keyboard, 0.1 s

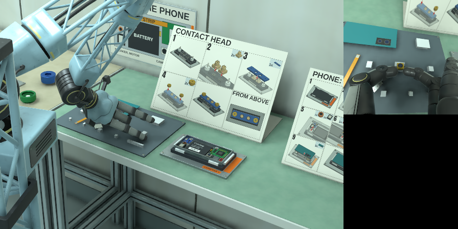R -143 954 1620, 44 73 53, 84 -12 -52, 10, tips 0 -19 158, 30 116 164, 0 15 160, -30 110 167. Camera 975, 2 49 87, 100 -3 0

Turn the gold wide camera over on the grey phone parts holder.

> x10
